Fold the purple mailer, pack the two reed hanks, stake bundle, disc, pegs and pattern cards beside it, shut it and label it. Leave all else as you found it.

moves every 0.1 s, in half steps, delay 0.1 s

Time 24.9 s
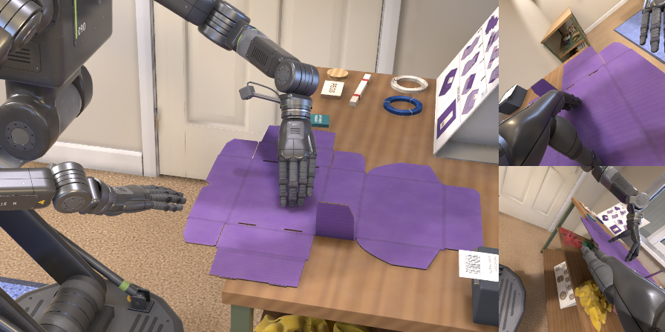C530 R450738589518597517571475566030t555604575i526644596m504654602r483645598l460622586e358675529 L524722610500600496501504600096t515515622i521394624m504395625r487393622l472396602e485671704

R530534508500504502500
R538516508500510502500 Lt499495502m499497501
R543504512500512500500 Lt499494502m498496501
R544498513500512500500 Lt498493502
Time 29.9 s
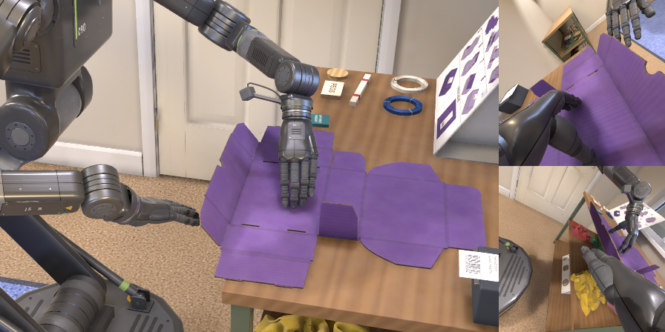C530 R460728562506600507558491581030t555604575i526644596m504654602r482644598l461621588e372664513 L524722610501600496500504600096t515513623i521394624m505394625r487393622l472396602e485671703

R521486443495484505500 Lt498484503
R533480454
R541476461
R544474466500500500500 Lt498482504
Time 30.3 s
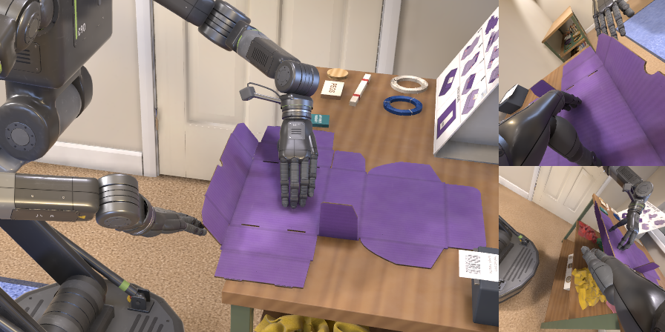C530 R465725550503600504549495587030t555604575i526644596m504654602r482644598l461621588e378660508 L524722610501600496500504600096t515514622i521394624m505394625r487393622l472396602e485671704

R547472472
R549472482500498500500
R553474497500496500500r500501499 Lt498481504m501513502
R555476511500494500500
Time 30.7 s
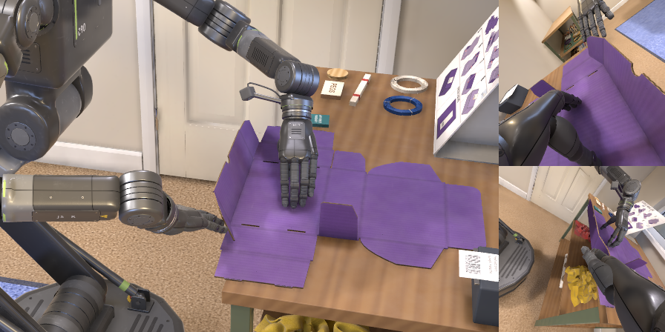C530 R475719545502600505548495588030t555604575i526644596m504654602r483644599l461621588e386663508 L524722610501600496500504600096t515514622i521394624m505394625r487393622l472396602e485671704

R555478521500492500500r499502498
R552482532498488500500 Lm500513502
R547486541498482500500 Lt498480505
R542490546494476501500m499501498r500499500
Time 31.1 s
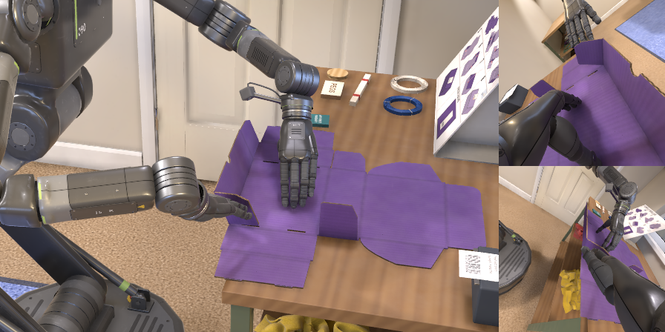C530 R486715550502600504541495591030t555604575i526644596m505652603r482646597l461621588e398668511 L524722610501600496500504600096t515514622i521394624m504394625r487393622l472396602e485671704

R537494550486472503500r500499501
R531496551480470504500
R523500550477470507500 Lt498480504
R513506544480472504500i501500500
